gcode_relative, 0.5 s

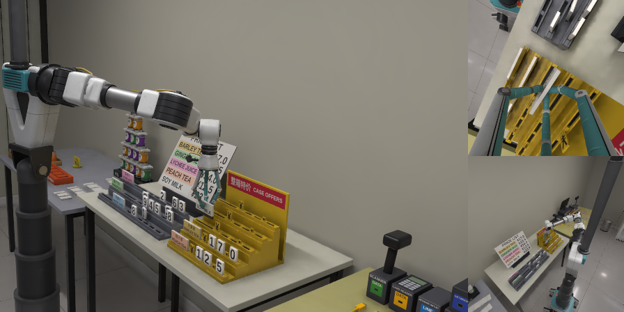R 427 -464 159, -2 0 -100, 97 -26 -2, 3, tips 0 -13 199, 4 3 199, -5 3 199. Base. Camera -898 -1525 774, 79 56 -24, 59 -80 6

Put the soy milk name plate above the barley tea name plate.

G91 G1 X-0.2 Y-0.4 Z-6.0 A0.0 B0.0 C0.0 S0.0
